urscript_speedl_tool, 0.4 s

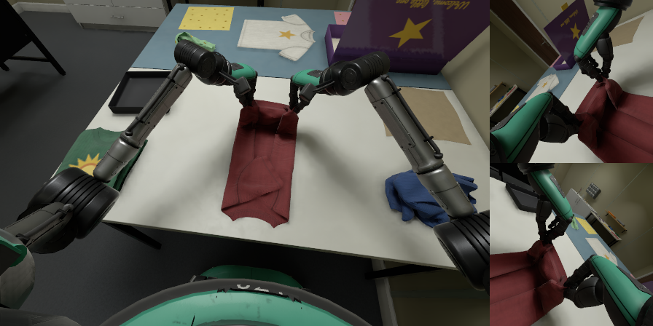R 136 406 447, -7 99 12, -47 -14 87, 0, tips 14 37 125, 21 51 126, 4 53 126, -13 47 122, -28 48 110. L 1 403 468, 9 99 11, -66 14 -74, 0, tips 15 -40 125, 21 -50 126, 4 -50 126, -12 -48 122, -28 -49 110. Base. Head 6 51. Camera 1296, -1 84 54, 100 1 0

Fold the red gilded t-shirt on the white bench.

speedl(in_tool([0.037, -0.042, -0.065, -0.07, 0.00, 0.00]), a=5) # right
rq_move(255) # right
set_thumb([0.000, 0.000, 0.000]) # right
set_index([0.000, 0.000, 0.000]) # right
set_middle([0.000, 0.000, 0.000]) # right
set_ring([0.000, 0.000, 0.000]) # right
set_little([0.000, 0.000, 0.000]) # right
speedl(in_tool([0.033, 0.045, -0.065, 0.07, 0.00, -0.01]), a=5) # left
rq_move(255) # left
set_thumb([0.000, 0.000, 0.000]) # left
set_index([0.000, 0.000, 0.000]) # left
set_middle([0.000, 0.000, 0.000]) # left
set_ring([0.000, 0.000, 0.000]) # left
set_little([0.000, 0.000, 0.000]) # left
set_base([0.000, 0.000, 0.000])
set_head([0.00, 0.00])
